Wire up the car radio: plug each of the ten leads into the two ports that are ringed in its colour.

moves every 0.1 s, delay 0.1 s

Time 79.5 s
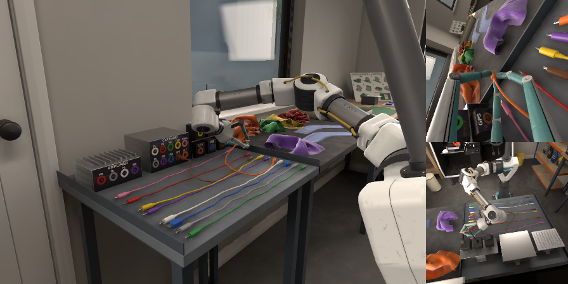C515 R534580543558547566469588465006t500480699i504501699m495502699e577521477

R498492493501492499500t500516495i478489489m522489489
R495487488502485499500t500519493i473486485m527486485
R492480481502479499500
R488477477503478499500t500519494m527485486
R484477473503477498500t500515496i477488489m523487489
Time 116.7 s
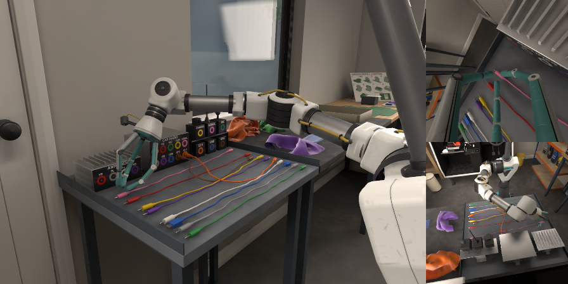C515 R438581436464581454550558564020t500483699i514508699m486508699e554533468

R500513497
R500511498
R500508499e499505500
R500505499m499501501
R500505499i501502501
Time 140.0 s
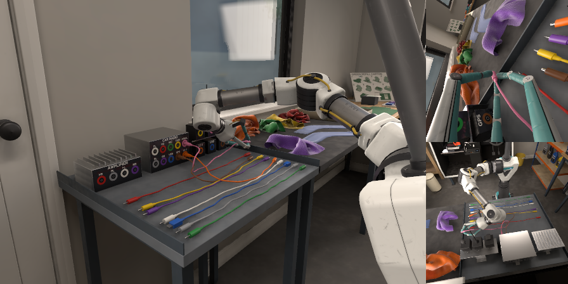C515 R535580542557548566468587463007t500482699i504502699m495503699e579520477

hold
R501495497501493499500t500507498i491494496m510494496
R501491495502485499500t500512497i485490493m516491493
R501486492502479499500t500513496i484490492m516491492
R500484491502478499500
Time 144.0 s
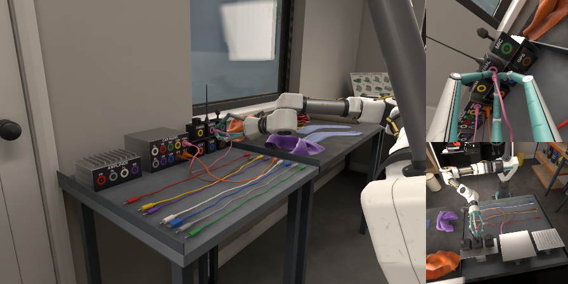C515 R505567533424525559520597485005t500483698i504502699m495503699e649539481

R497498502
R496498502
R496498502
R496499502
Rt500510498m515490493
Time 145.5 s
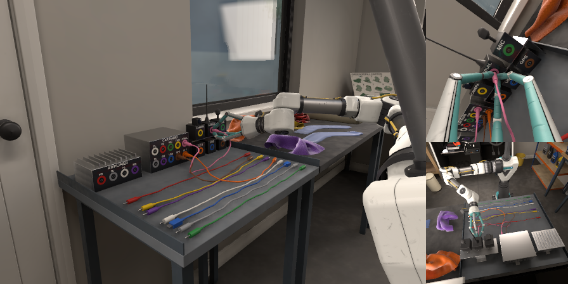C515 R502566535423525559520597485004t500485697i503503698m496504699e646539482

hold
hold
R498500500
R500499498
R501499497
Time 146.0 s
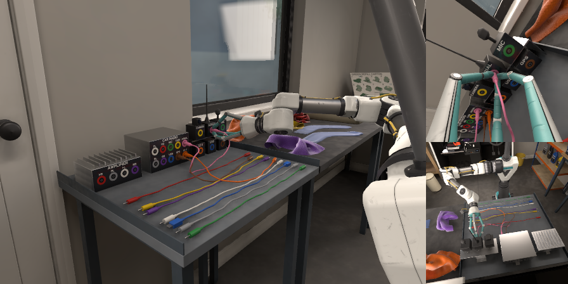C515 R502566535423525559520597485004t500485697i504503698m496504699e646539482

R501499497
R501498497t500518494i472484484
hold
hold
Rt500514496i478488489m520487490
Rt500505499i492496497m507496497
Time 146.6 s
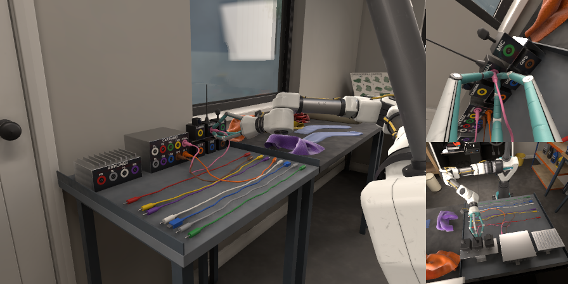C515 R503566535424525559520597485006t500483698i504503699m495504699e647539482

Rt500499500i501500500m499500500
Rt500499500i501500500m499500500
Rt500498500i501500500m499500500
R500499498i501500499m499500499
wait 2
R500498499
R501495498e500495500
R501491498e500494499
R501491498e500495499
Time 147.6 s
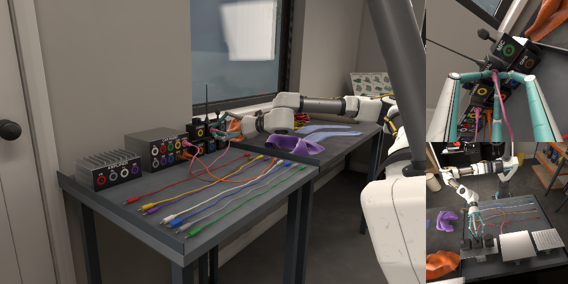C515 R503566535424525559520597485011t500481698i507504698m493505699e647538482

Rt500501500
Rt500503500
Rt500504499m502496499
Rt500504500i498498500m503495499
R500496496t500504500m503494499
R502488488i497497499
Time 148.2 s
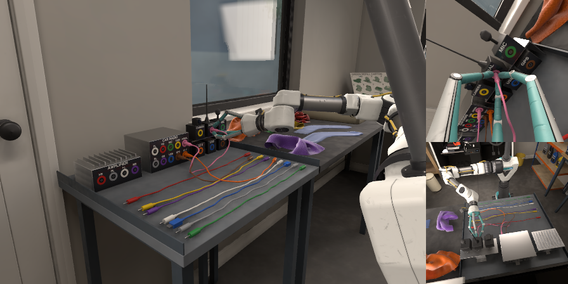C515 R503565535424525559520597485011t500486698i508505699m491508700e648537482

R505480477500499499500m504493498
R505477463499495498500i494496498
R503480451497489496500i490495497m504497498
R499488448496484494500t500498501i502502500m495504501e513507496
R497492446495481493500t500497501i508505501m492507501
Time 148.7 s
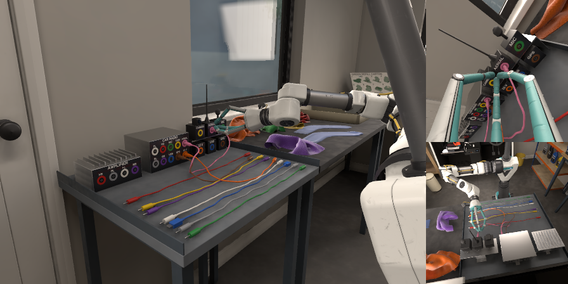C515 R504558524421527555523596485003t500488698i505502699m494502698e651537480

R496495446496480492500t500497501i509506501m492506501
R494498446496479492500t500498501
R493500447497479491500t500498501
R492501447497478491500
R492502446498478491500
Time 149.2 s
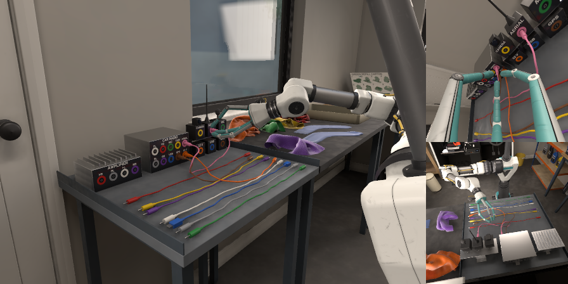C515 R502558499413540529539592488020t500484699i514508699m486508699e653538479

R491503446498479491500
R491504446499479491500e484495505
R490506446499479491500t500497500i502501500m498501500e482492506
R489506447500479491500i503502500m497502500
R489507447500479491500
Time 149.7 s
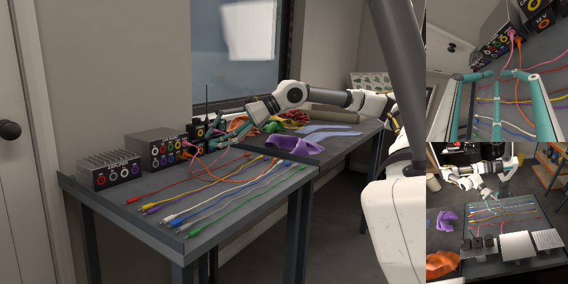C515 R498561475415553501553585501021t500482700i515508700m485508699e647535481

R489507447501479491500
R489508446502479491500
R488508446502479492500e464490508
R488510446503479492500e461489506
R487510447503480492500e457489505
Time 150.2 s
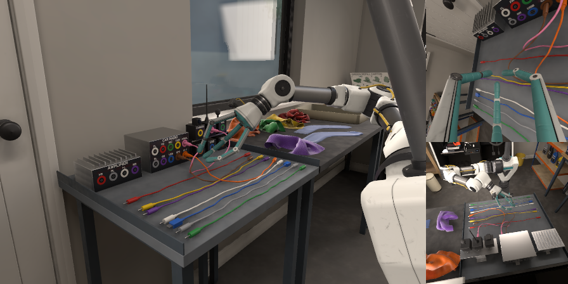C515 R494566448428565475561576522027t500480700i517510700m483510699e630529485

R488510447504480492500e455489503
R487511447504479492500
R488512447505479492500
R487513447505479493500
R487514447506480493500
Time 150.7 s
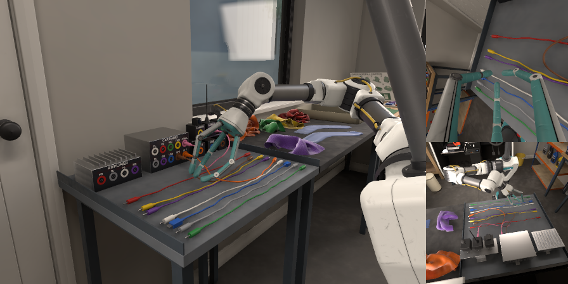C515 R489572425447575460559566546027t500480700i517510700m483510699e608523485

R488514451505482495500e449494492
R490513457505486496500
R494508472503491498500
hold
R500500496
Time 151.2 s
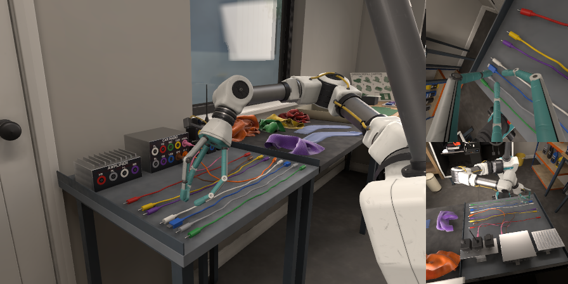C515 R486578407462581455552558563027t500480700i517510700m483510699e592520481

hold
hold
R493501488500501500500
R487504479
R483510474500502500500
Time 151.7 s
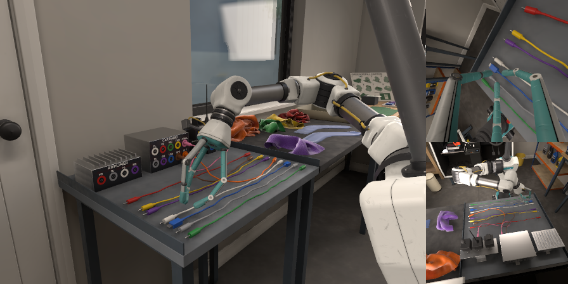C515 R485578405462581455551559563027t500480700i517510700m483510699e589520480

R486514477
R491515486
R496515493
R499513497e498504501
R501512498e499504501
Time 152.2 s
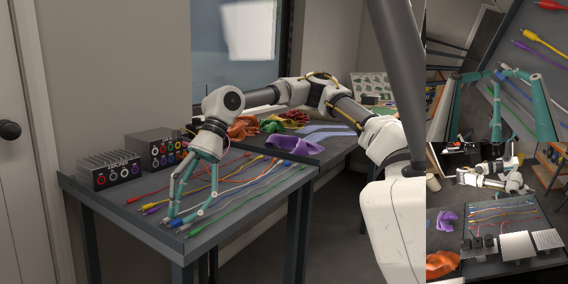C515 R480583398462581456552559562026t500480700i517510700m484509699e583520479

R501510498e499504501
R501507499e499507502
R500506499
Rt500503500i498502502m501502502
Rt500506500i497502502m503502502
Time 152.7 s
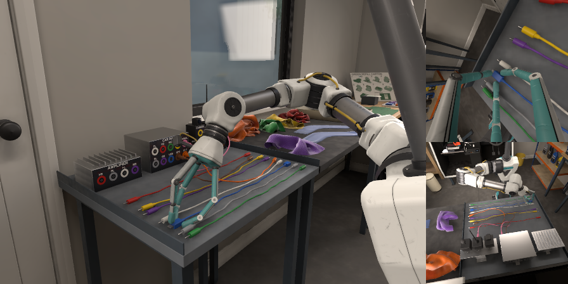C515 R480586398461581456552559561023t500480700i517506698m484506698e583521479

Ri496502502
Rt500506500i495501501m504501501
Rt500502499i498503500m502503500
Rt500503498i497502499m503502499
Ri497502499
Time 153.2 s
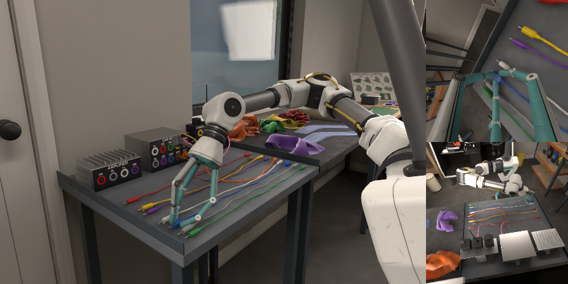C515 R480586398461581455552559561015t500486700i513504699m486504699e583521479

Rt500502499m503502500
hold
hold
R499482496501500499500
R495464492502500498500
R483457480503501498500
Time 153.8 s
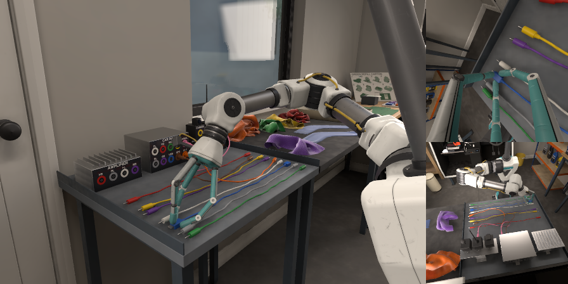C515 R480586398462581456553559562015t500487699i513505699m486505699e582520479

R473469469503501498500t500501500e465476474
R472495469503501498500e463488477
R479514478502501498500e471499485
R491517489e484506495
R497509496500500500500e494506500
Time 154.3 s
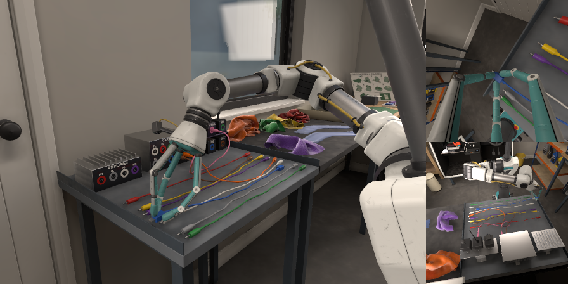C515 R471579388464584460556554563014t500488698i513506699m486506699e569512469

Re500504502
hold
hold
R502505501496500504500
R504508503492500507500i499500500m501500500
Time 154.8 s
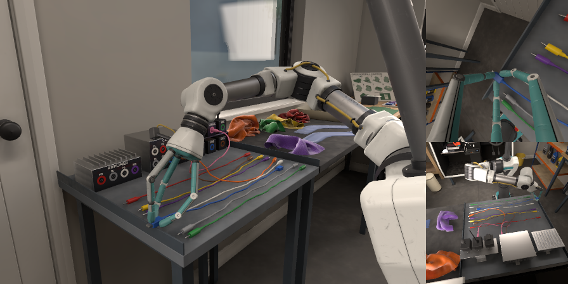C515 R470579388464584459555555563014t500488698i513506699m486506699e570513470

R506511505488500510500t500499500i501500500m499500500
R506512506487500511500t500499500i501501500m499501500
R505512505487500511500t500500499i502502500m498502500
R504511503488500511500t500499500i497501500m503501500
R503508501492500507500t500499500i496500500m504500500
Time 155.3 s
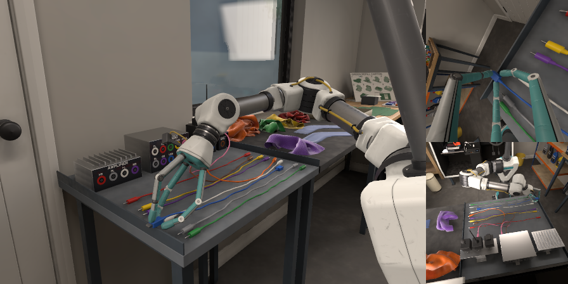C515 R471581389453570447546571553021t500481699i515506699m485507699e578526479

Rt500499500
Ri497498501m504498501
R500502498t500501500i497498501
Ri496498500m504498500
Rt500501500i495497500m505497500
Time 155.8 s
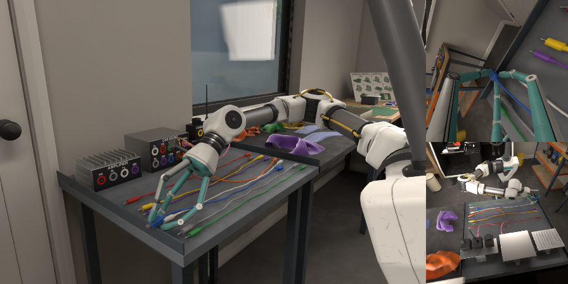C515 R472582389448563442542578547018t500476700i510505700m490506700e582533482

Ri495497500m505497500
Ri496497500m505497500
Rt500505498i497498498m503498498
Rt500509497i493497496m507497496
Rt500508498
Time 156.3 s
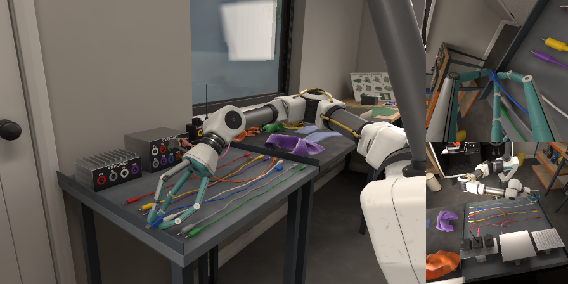C515 R472583389449563442542578547011t500475700i505502700m495502700e582533482

hold
Ri494498498
R501501499500500501500
R501502499497499503500
R501504499495499505500
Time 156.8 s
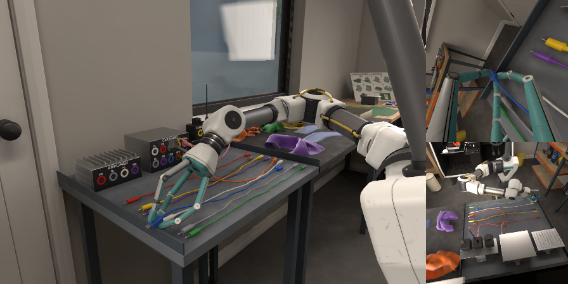C515 R471582389448563442541578547009t500476699i505501699m496501699e582534483

R501505499492499506500
R501505499492500507500
R501504499492500507500
R501504499493500506500
R501503499494500505500
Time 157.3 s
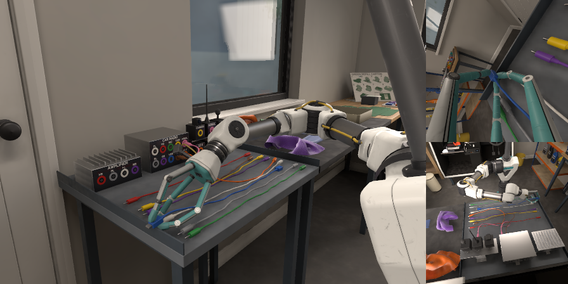C515 R471583389444552436534586539009t500477699i505501699m496501699e586544486

R501502500495500504500
R501499500496500504500
R501496500496500504500
hold
Rt500505499m506497498
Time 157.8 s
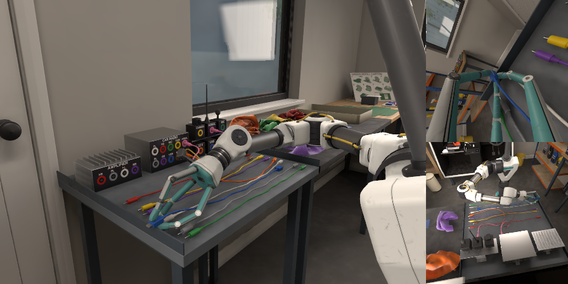C515 R471582389440542432528591531008t500478699i505502699m496502699e589555487

hold
hold
hold
R502492506500508500500e512482503
R504484516500516501500e522461503
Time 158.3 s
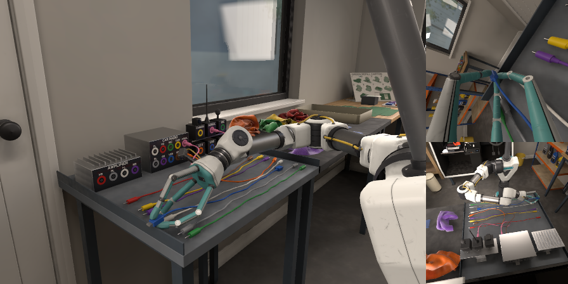C515 R471582389440541431527591531008t500479699i504502699m495502699e590554487

R507475527499522502500e535440502
R508473535499523502500e537434496
R507477537499521501500e535434491
R506480535500519501500e529435486
R505484532500517500500e522429475
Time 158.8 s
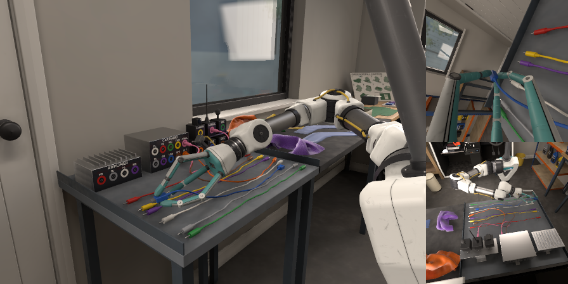C515 R472573402422539450532592521008t500479699i505502699m495502699e602530486

R505485530500516500500e516421465
R505486530500516500500e512423459
R504487529500515501500e511443465
R503491527500514501500e513479486
R502493525500512501500e517511507
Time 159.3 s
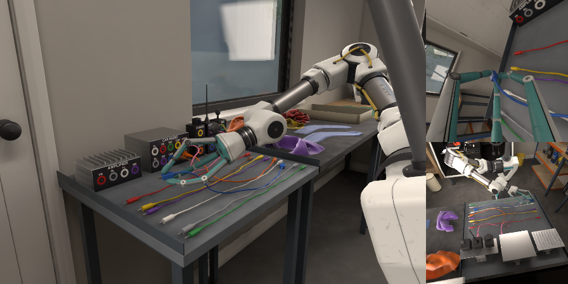C515 R474567417412537470535593512008t500479699i504502699m495502699e609498472

R503495523500511501500e519524517
R503496521501510500500e516523515
R502496521501511500500e513517511
R502495529501515501500e512515509
R503494540500519502500e513513507
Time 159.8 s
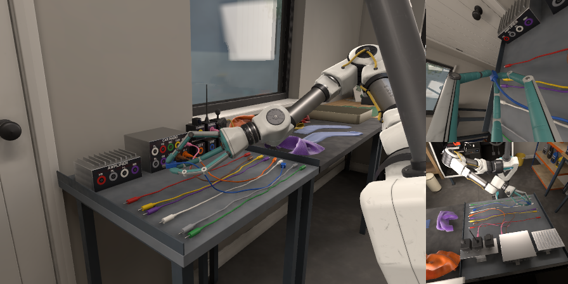C515 R475565430408537486536593506008t500479699i504502699m495502699e617502475

R504496547500522502500e512516509
R504498550500524502500e507520511
R503501551501524502500e501526514
R502504550501524502500e497530517
R501507550501524502500e490536518
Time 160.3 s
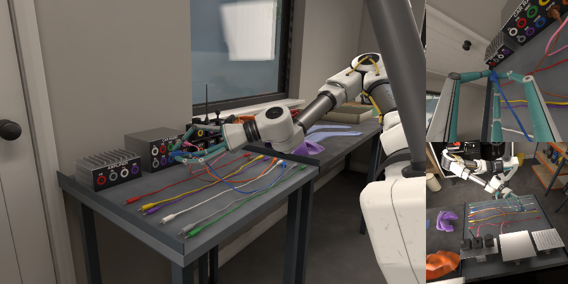C515 R476564453408534517534594494008t500479699i504502699m495502699e619510479

R500512549501525501500e483540519
R498517548501525501500
R497521545501524502500e472549517
R494527540501524502500e464547514
R493533535501523502500e459543510
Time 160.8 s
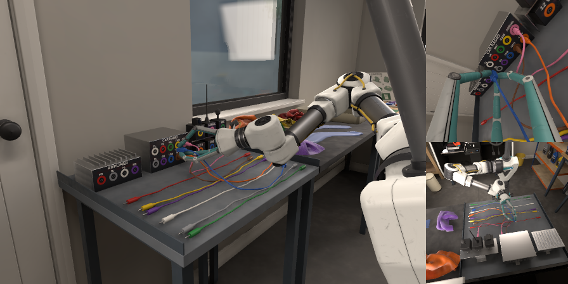C515 R476569475417532546529595485008t500479699i504502699m495502699e612522484

R491533526501516501500
R491528516
R494519509
Ri494497498
hold
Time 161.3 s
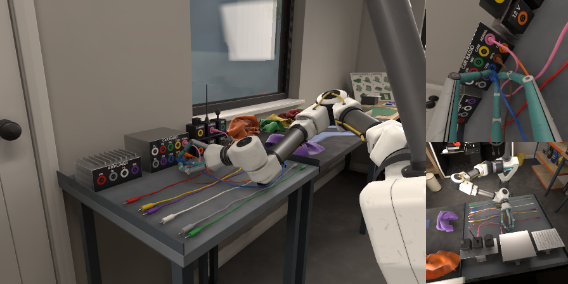C515 R473583487429531563524595480008t500479699i504502699m495502699e600535487

hold
Rt500505499
R498499500
R492499504499500499500
R488498508498500498500
R487498508498500498500
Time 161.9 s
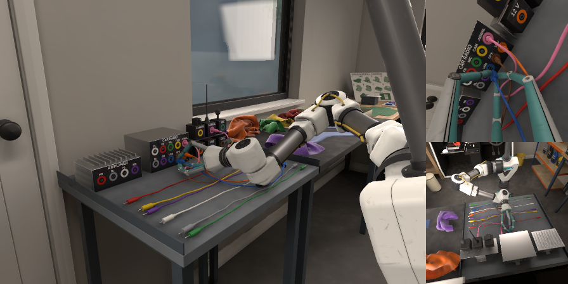C515 R472584488429532562524595479008t500479699i504502699m495502699e599535487

R490498507
R492498505i494496497m507496497
R494499504
R496499503
R497499502
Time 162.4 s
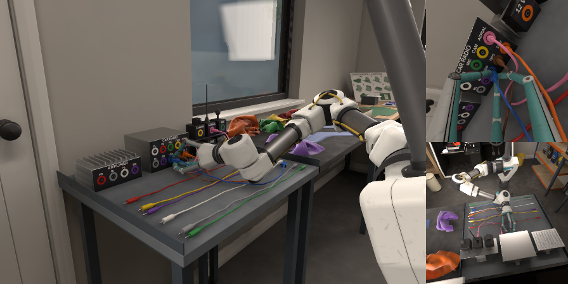C515 R468584491429534562526594478008t500480699i504503699m495502699e597535487

hold
R498499501
hold
hold
R499500501t500505499i493495497m508496497
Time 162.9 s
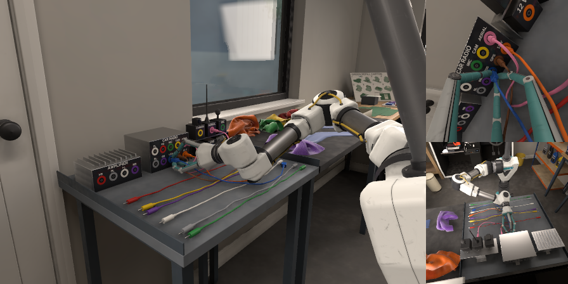C515 R468584492429534562525594478007t500480699i504503699m495502699e597535487

Ri492495497m509495497
R499500502
hold
R498500502t500505499m509495496
hold
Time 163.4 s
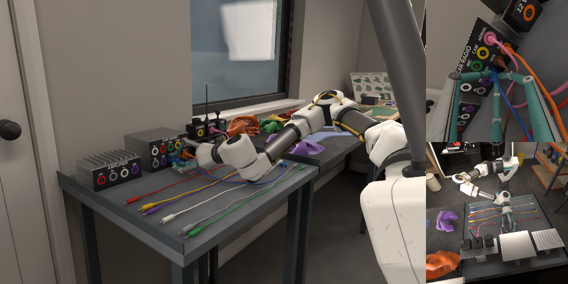C515 R468584492429534562525594478007t500480699i504503699m495502700e597535487

hold
hold
Rt500507498i490493496m511494495
R498500501t500513496i483490492m517490492
R498500502t500515495i480488490m520488490
R497500502
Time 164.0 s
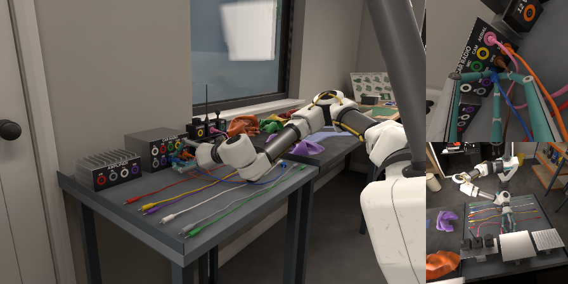C515 R467584492429534562525594478006t500481698i504503699m496502699e597535487

Rm521488490
hold
hold
R497500503t500521493i471482484m530483483
R496500506t500526490i466479479m535479478
R494500507500500499500t500526490i465479479
